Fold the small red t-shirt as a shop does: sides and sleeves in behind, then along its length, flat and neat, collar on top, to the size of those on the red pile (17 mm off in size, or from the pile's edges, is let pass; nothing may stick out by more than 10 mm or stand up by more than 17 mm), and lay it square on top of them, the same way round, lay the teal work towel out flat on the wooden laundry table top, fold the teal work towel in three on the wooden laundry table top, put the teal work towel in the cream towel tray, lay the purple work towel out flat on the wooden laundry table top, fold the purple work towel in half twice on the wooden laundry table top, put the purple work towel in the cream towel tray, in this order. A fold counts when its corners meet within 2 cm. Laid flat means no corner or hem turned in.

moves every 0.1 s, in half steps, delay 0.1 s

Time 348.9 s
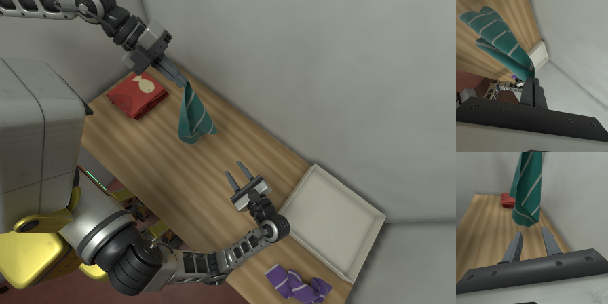C569 R513661297453530583573460556039e500697220 L478611335569567473572432516002e367581349

R502512501487504520500 L503498499484482505500e500500500
R502512501487504520500 L503500499484484505500
R501512503488504519500 L503500504486486504500e503502504
R501512503489504517500 L502500501488486505500
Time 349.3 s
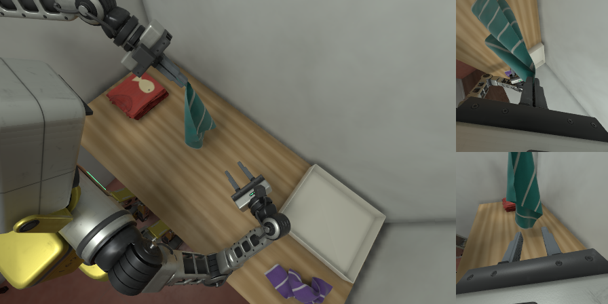C569 R513664297451531581580479556039e500697219 L478611336570567474571438533002e368581349

R502510501489504517500 L502500501488486505500
R502508501492504516500 L502500501489488503500
R502508501493504514500 L502498501489490503500
R500508500492504511500 L502500501491492504500e503504504
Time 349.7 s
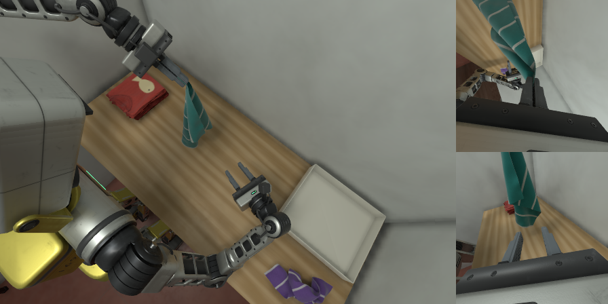C569 R513666297449531580583492555039e500697218 L478611336570567475569443544002e368580349

R500504500 L502500501495494502500
R500502500499500502500
hold
R500500500
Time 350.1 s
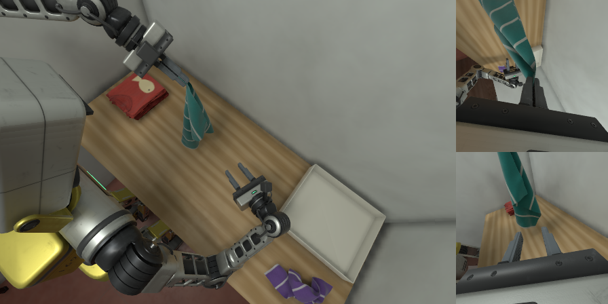C569 R513667298449531580584500554039e500697218 L479611336570567476568447551002e368580349

hold
hold
hold
hold
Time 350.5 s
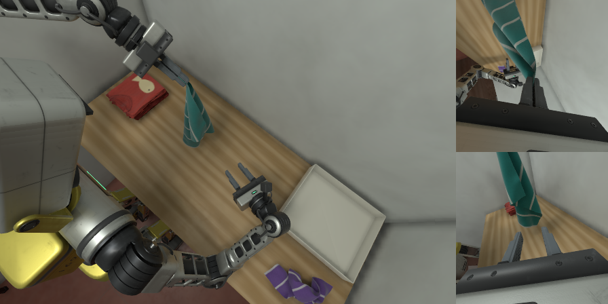C569 R513667298449531580584500554039e500697218 L479611336570567476568447551002e368580349

hold
hold
hold
hold
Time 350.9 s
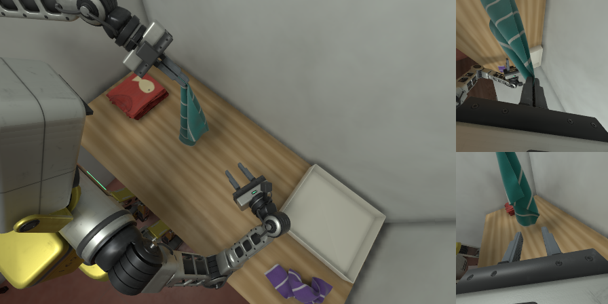C569 R513667298449531580584500554039e500697218 L479611336570567476568447551002e368580349

hold
hold
hold
hold
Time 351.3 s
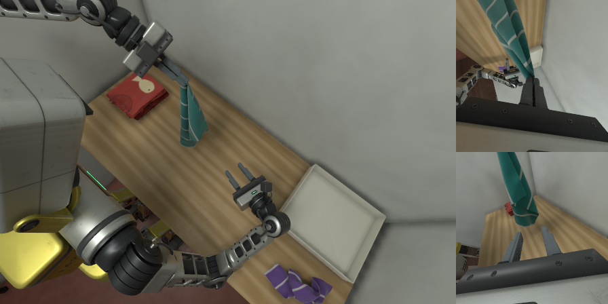C569 R513667298449531580584500554039e500697218 L479611336570567476568447551002e368580349

hold
hold
hold
hold
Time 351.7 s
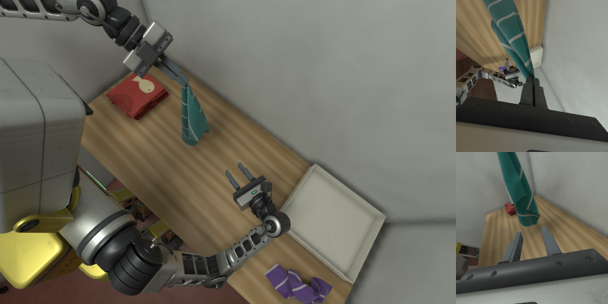C569 R513667298449531580584500554039e500697218 L479611336570567476568447551002e368580349

hold
hold
hold
hold
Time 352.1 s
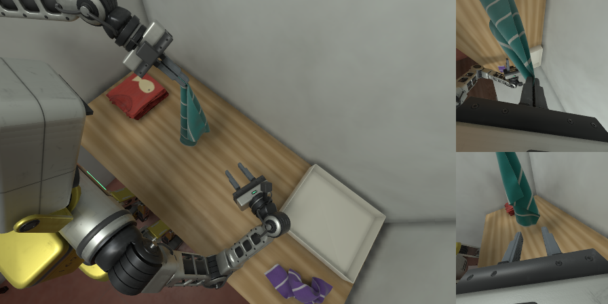C569 R513667298449531580584500554039e500697218 L479611336570567476568447551002e368580349

hold
hold
hold
hold
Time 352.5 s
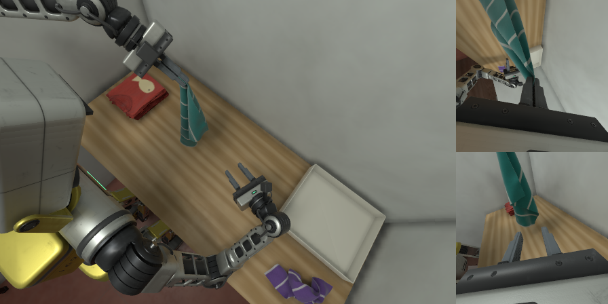C569 R513667298449531580584500554039e500697218 L479611336570567476568447551002e368580349

hold
hold
hold
hold
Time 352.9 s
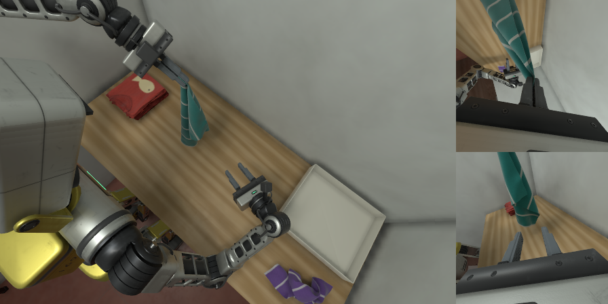C569 R513667298449531580584500554039e500697218 L479611336570567476568447551002e368580349

hold
hold
hold
hold
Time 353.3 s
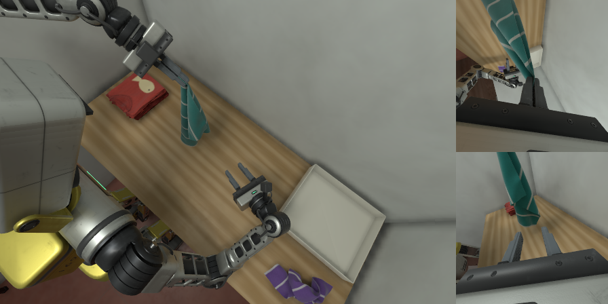C569 R513667298449531580584500554039e500697218 L479611336570567476568447551002e368580349

hold
hold
hold
hold
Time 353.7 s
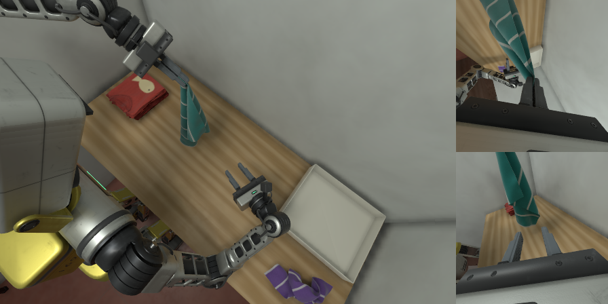C569 R513667298449531580584500554039e500697218 L479611336570567476568447551002e368580349

hold
hold
hold
hold
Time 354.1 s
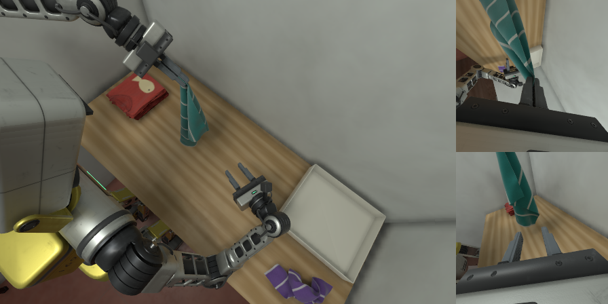C569 R513667298449531580584500554039e500697218 L479611336570567476568447551002e368580349

hold
hold
hold
hold
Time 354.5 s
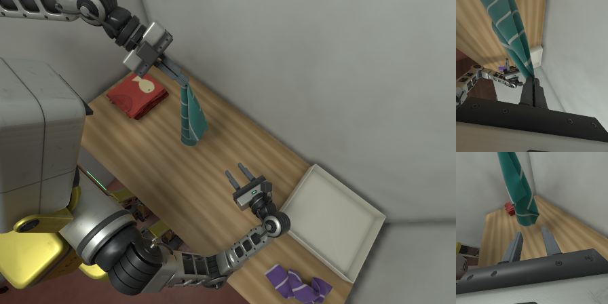C569 R513667298449531580584500554039e500697218 L479611336570567476568447551002e368580349

hold
hold
hold
hold
